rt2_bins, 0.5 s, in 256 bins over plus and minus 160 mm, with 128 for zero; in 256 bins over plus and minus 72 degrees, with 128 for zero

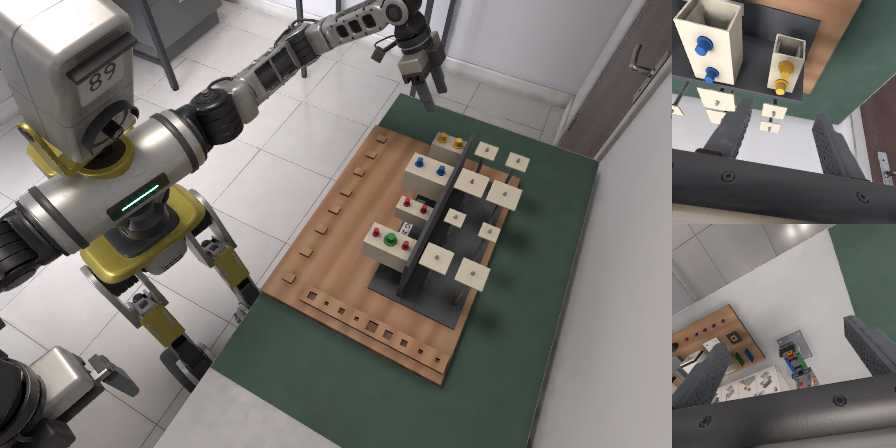R 420 -240 370, 0 0 -100, 0 100 0, 110. L 338 596 265, 49 13 -86, -24 97 2, 59. Base. Camera 671 -102 877, -37 41 -83, 74 67 0

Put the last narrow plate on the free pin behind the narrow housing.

0 128 128 128 128 128 128 0 125 127 130 128 128 128 118 128 128 128
